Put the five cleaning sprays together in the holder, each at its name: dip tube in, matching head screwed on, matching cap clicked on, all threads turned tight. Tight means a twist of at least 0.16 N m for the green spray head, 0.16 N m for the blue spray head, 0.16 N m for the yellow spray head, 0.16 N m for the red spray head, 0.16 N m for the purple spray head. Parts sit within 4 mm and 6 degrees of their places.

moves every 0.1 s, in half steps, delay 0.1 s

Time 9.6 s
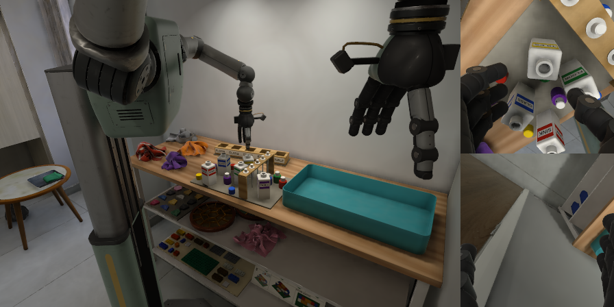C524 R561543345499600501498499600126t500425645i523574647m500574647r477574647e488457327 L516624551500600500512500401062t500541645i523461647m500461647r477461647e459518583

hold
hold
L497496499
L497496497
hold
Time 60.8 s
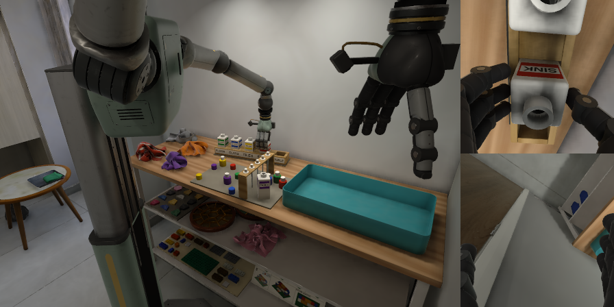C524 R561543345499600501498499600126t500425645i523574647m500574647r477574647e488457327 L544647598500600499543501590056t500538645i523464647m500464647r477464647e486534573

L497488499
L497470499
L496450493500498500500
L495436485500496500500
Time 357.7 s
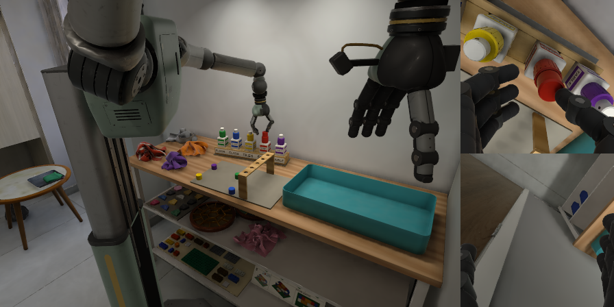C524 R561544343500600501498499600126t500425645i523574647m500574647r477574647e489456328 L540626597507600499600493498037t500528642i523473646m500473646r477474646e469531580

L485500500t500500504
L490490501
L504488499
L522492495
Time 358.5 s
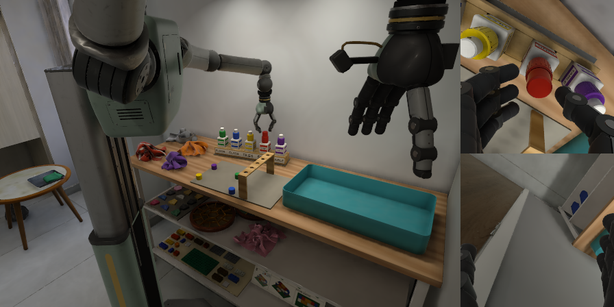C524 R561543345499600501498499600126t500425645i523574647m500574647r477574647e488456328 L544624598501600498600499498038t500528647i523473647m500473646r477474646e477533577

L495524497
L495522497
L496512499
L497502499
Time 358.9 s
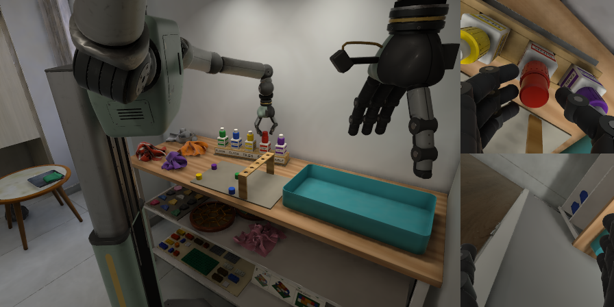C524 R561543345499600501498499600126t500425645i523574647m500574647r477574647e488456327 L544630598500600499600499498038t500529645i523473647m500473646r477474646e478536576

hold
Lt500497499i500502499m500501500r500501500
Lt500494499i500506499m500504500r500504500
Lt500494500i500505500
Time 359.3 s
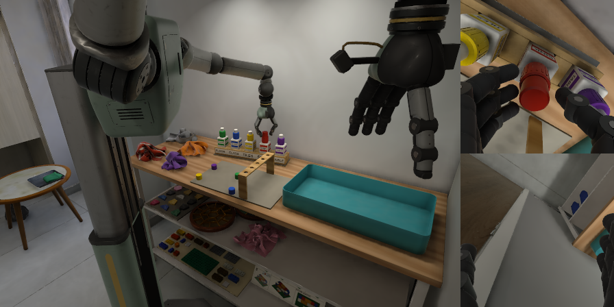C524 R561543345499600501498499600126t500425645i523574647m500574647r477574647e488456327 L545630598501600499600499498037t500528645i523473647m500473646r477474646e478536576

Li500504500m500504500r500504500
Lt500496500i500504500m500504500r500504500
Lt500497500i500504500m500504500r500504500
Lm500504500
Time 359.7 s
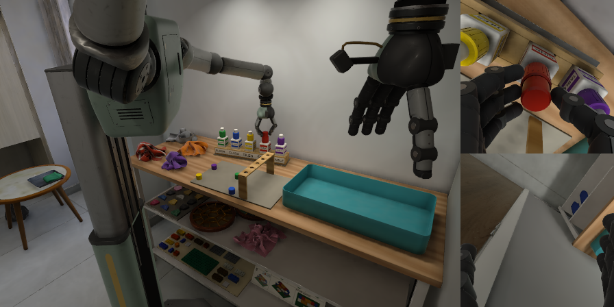C524 R561543345499600501498499600126t500425645i523574647m500574647r477574647e488456327 L544630598501600499600499498028t500522645i523479646m500477646r477479646e478536576

Lt500498499i500499500m500501500r500499500
Lt500495498i500501499m500502499r500500499
Lt500491497i500502499m500504499r500502499
hold
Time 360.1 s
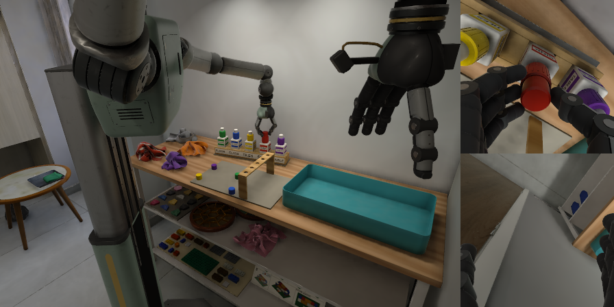C524 R561543345499600501498499600126t500425645i523574647m500574647r477574647e488456327 L544630598501600499600499498026t500521644i523481646m500477647r477480646e478536576

L497494499t500493498i500502500m500506499
L497492499i500502500m500507498r500502500
L499490496m500509498
L499490496i500502500
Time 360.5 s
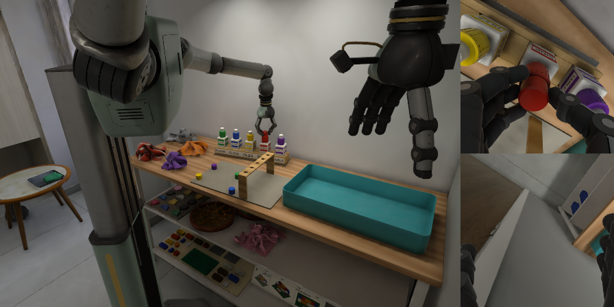C524 R561543345499600501498499600126t500425645i523574647m500574647r477574647e488456327 L545629598501600499600499498025t500519644i523483646m500476647r477483645e478535576

Lr500501500
hold
L497496499
hold
L497496497
hold
L497500497
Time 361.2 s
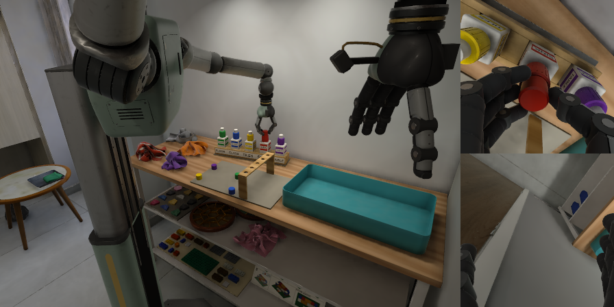C524 R561543345499600501498499600126t500425645i523574647m500574647r477574647e488456327 L545628598501600499600499498025t500519644i523485646m500476647r477484645e478535576

L497502499
L497504499
L497504497t500495499m500508498
L497502497t500498500m500503500
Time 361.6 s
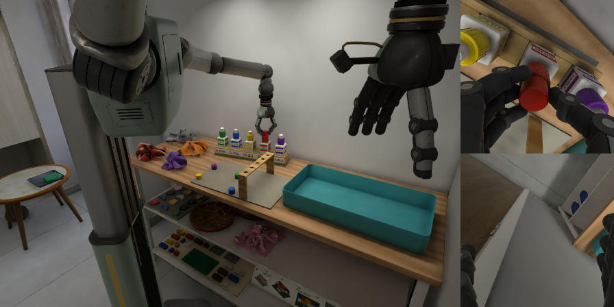C524 R561543345499600501498499600126t500425645i523574647m500574647r477574647e488456327 L544630598500600499600499498025t500519644i523485646m500476647r477484645e478536576

Lt500501500m500499500
Li500499500r500499500
Li500498500m500499500r500498500
Lt500501500m500499500
Lt500503500i500496500m500497500r500496500
Lt500508500i500492501m500494500r500493501
Li500491501m500496500r500493501
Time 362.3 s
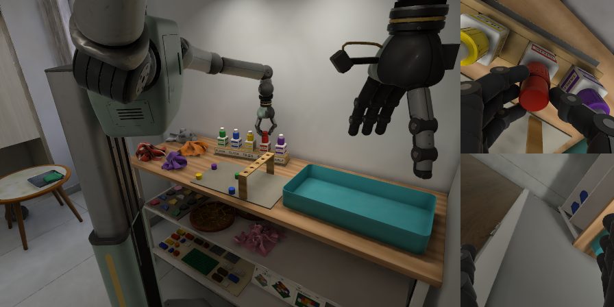C524 R561543345499600501498499600126t500425645i523574647m500574647r477574647e488456327 L544630598501600499600499498031t500522645i523482646m500473647r477481645e478536576

Lm500499499r500494501
hold
Li500498500m500502499r500497500
L499496498
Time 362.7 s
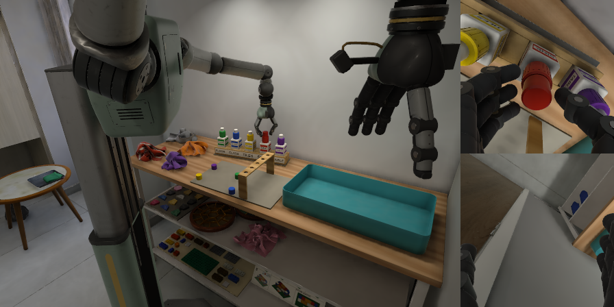C524 R561543345499600501498499600126t500425645i523574647m500574647r477574647e488456327 L544630598501600499600499498039t500528645i523474647m500472646r477474646e478536576

L499484498m500501500r500499500
L497470497
L487468485
L475474468t500501500i500499500r500499500
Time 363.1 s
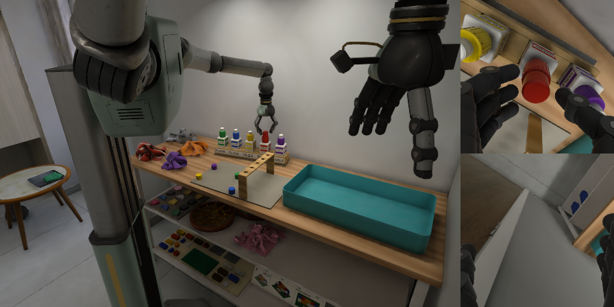C524 R561543345499600501498499600126t500425645i523574647m500574647r477574647e488456327 L544626598501600499600499498038t500528645i523473647m500472646r477473646e478534576

L460486448
L446494429500502500500m500499500
L436496415i500499500
L434496410
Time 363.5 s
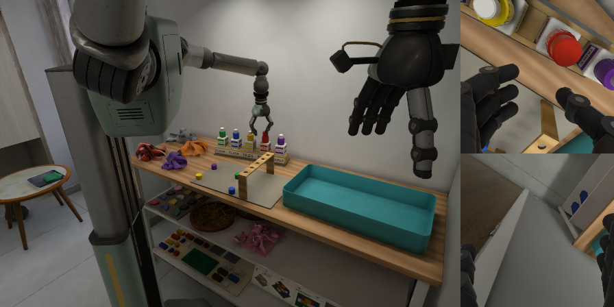C524 R561543345499600501498499600126t500425645i523574647m500574647r477574647e488456327 L533624583501600499600499497039t500529645i523473647m500472646r477472646e464528581

L434498412
L435502414498502501500
L437508413
L437518413498502501500
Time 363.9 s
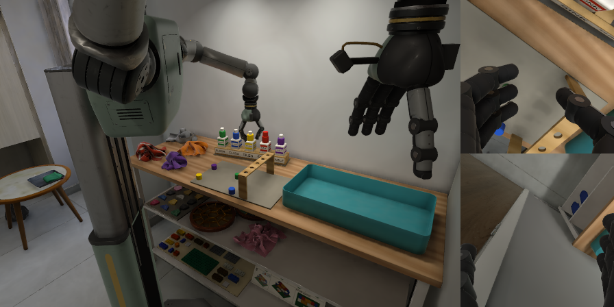C524 R561543345499600501498499600126t500425645i523574647m500574647r477574647e488456328 L520625564500600499600500496040t500529645i523472647m500472646r477472646e456521583

L439534419500502500500
L445550425
L454568439498502501500
L464584453
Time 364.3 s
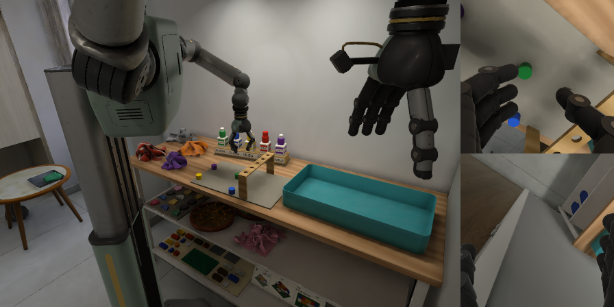C524 R561543344499600501498499600126t500425645i523574647m500574647r477574647e488456328 L509633549500600499600500495040t500529645i523472647m500472646r477472646e455522583

L476588470500502500500
L486580483
L492560494
L495540497
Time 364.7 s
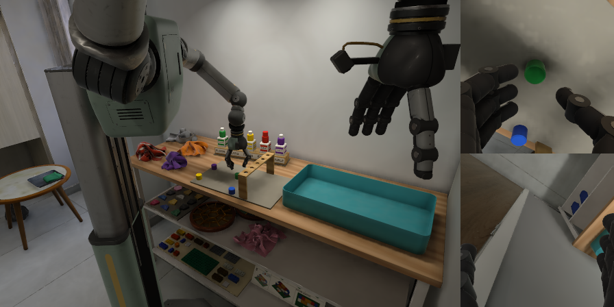C524 R561543345499600501498499600126t500425645i523574647m500574647r477574647e488456328 L505651544500600499600500494040t500529645i523472647m500472646r477472646e458532582

L497522499
hold
hold
hold
L496506499499502498500
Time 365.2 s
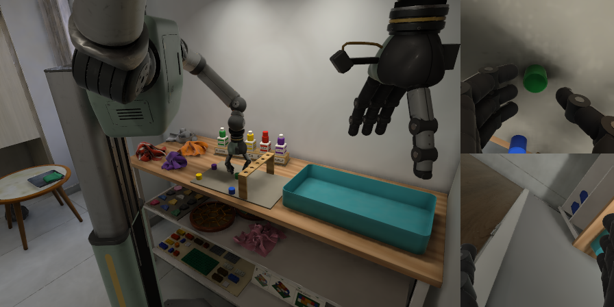C524 R561543345499600501498499600126t500425645i523574647m500574647r477574647e488456328 L505655544500600499600500494040t500529645i523472647m500472646r477472646e459536581

L494518500
L496528501e511514494
L497532499
L500526500
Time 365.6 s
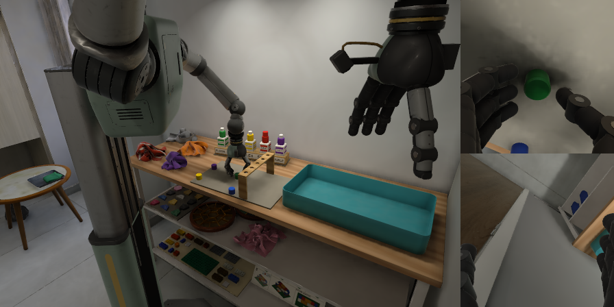C524 R561543345499600501498499600126t500425645i523574647m500574647r477574647e488456328 L505661544501600498600499493040t500529645i523472647m500472646r477472646e460538580

L497516499
L497506499
hold
hold
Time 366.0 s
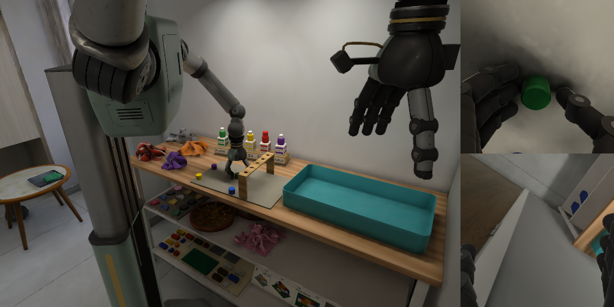C524 R561543345499600501498499600126t500425645i523574647m500574647r477574647e488456328 L505663544501600498600499493040t500529645i523472647m500472646r477472646e461540579

Lt500499500i500502500m500501500r500501500
L498500501t500496500i500505500m500505500r500504500
Lm500508500
Lt500496500i500505500m500504500r500504500
Lt500496500i500505500m500504500r500504500
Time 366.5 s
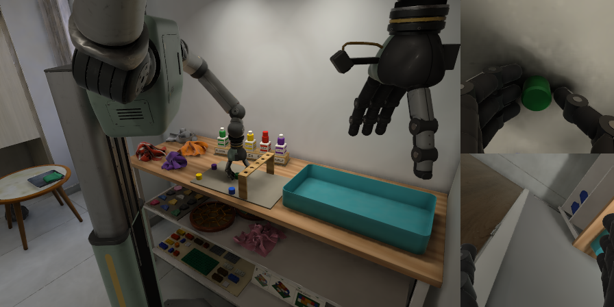C524 R561543345499600501498499600126t500425645i523574647m500574647r477574647e488456328 L505663544501600498600499493031t500526644i523477647m500477646r477476646e461540579

Lt500496500i500505500m500504500r500504500
Lt500496500r500504500
Lt500500501i500501500m500499500r500499500
Lt500497499i500501499m500501499r500500499
Lt500494498i500502499m500503499r500501499
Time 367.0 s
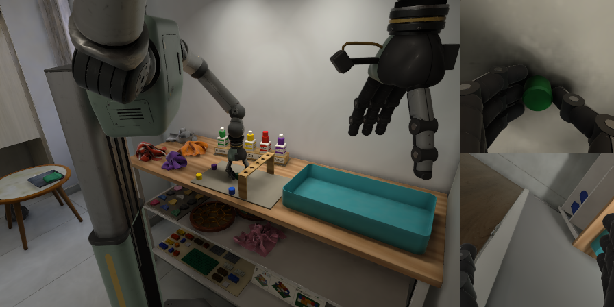C524 R561543345499600501498499600126t500425645i523574647m500574647r477574647e488456328 L505663544501600498600499493028t500523645i523481647m500478647r477479646e461540579

Lt500493497i500503499m500505499r500503499
Lt500493498m500506499r500503500
Li500502500r500503500
Li500502500m500507498
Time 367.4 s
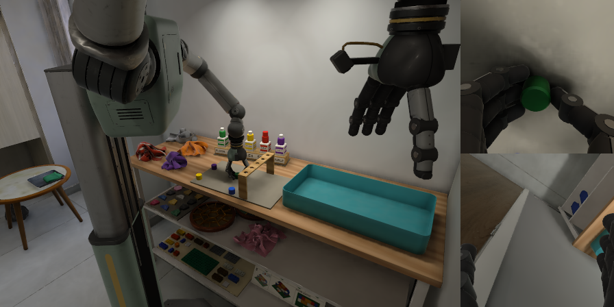C524 R561543345499600501498499600126t500425645i523574647m500574647r477574647e488456328 L505663544501600498600499493025t500520644i523483646m500478647r477481645e461540579

Lm500508498
L497498499i500502500m500509498r500501500
Lr500501500
L497488499
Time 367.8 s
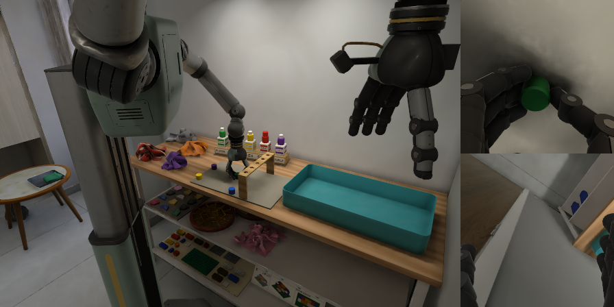C524 R561543345499600501498499600126t500425645i523574647m500574647r477574647e488456328 L505663544501600498600499493025t500520644i523486646m500478647r477483645e461540579

L498472501
L499448503
L497420505
L497402516
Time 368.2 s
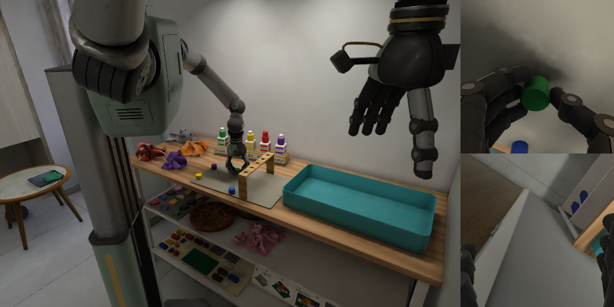C524 R561543345499600501498499600126t500425645i523574647m500574647r477574647e488456328 L505653544501600499600499493025t500520644i523486646m500478647r477484645e458532581

L492398528
L489400543
L485408559
L480422576
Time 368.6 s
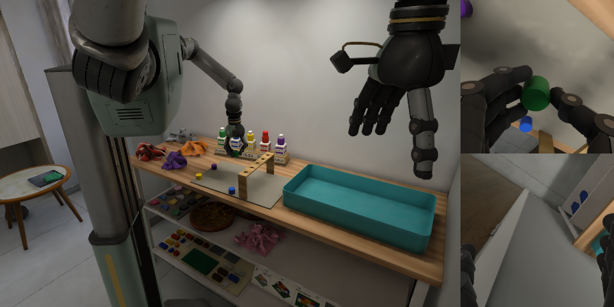C524 R561543345499600501498499600126t500425645i523574647m500574647r477574647e488456328 L502631554501600499600499493025t500520644i523486646m500478647r477484645e450514584

L477438587
L476454596
L474468603e468456491
L473480607e477472493
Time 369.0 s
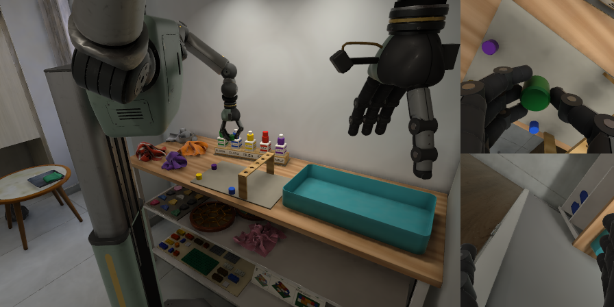C524 R561543345499600501498499600126t500425645i523574647m500574647r477574647e488456328 L498622571501600499600499493025t500520644i523486646m500478647r477484645e443502583

L474490609500498500500e482482495
L471496608
L473498607502500499500
L471498608
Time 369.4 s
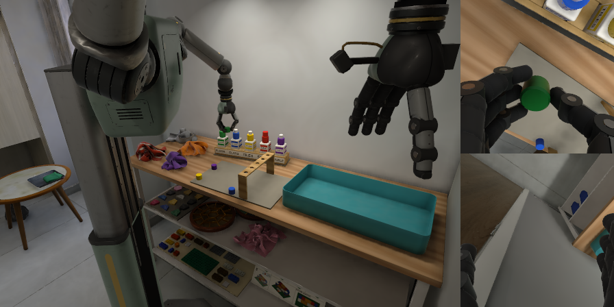C524 R561543345499600501498499600126t500425645i523574647m500574647r477574647e488456328 L492620598501600498600499494025t500520644i523486646m500478647r477484645e438497581

L473498607
L473498601
L476498591
L482500571
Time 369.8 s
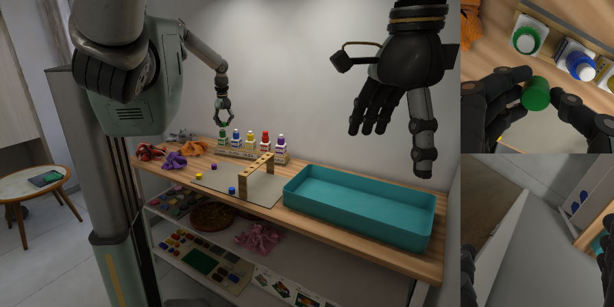C524 R561543345499600501498499600126t500425645i523574647m500574647r477574647e488456328 L487620620501600498600499494025t500520644i523486646m500478647r477484645e441500582

L488504542
L491506519
L495502506m500510497r500501500
hold
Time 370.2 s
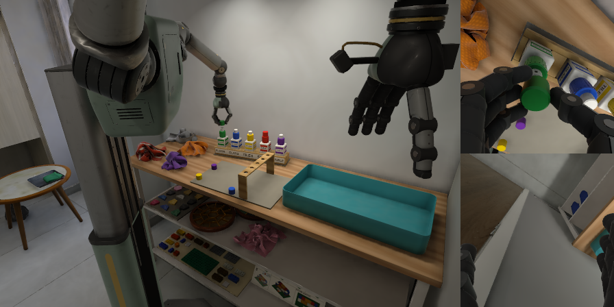C524 R561543345499600501498499600126t500425645i523574647m500574647r477574647e488456328 L485622627501600498600499494025t500520644i523486646m500478647r477484645e443503583

hold
hold
L497504497501500504500
L498510494500500506500
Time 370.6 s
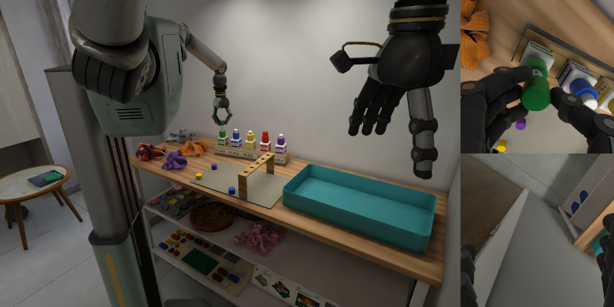C524 R561543345499600501498499600126t500425645i523574647m500574647r477574647e488456328 L485622627501600499600499494025t500520644i523486646m500478647r477484645e443503583

L498514494501500508500
L498514494501500508500
L496514495
L497514497
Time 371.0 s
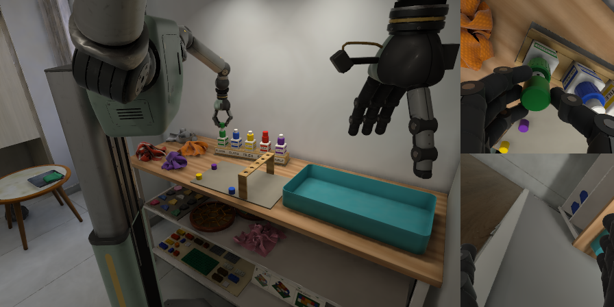C524 R561543345499600501498499600126t500425645i523574647m500574647r477574647e488456328 L485625626495600499600505494025t500520644i523486646m500478647r477484645e446507583

L497516499
L497516497
L497514497
L497510499
